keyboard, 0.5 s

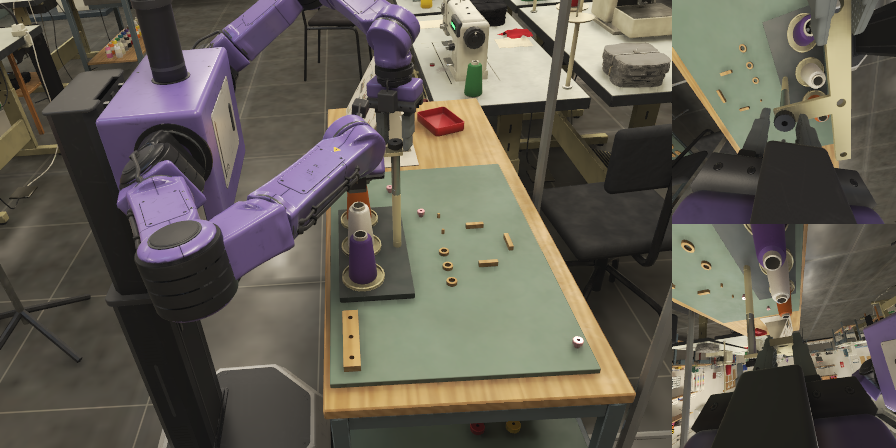R -4 524 907, 0 67 74, -100 2 -1, 26. L 78 504 1000, 0 100 0, -90 0 44, 39. Base. Camera 1589, -4 57 82, 100 8 0

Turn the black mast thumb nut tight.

R> x26 L> q25 x39
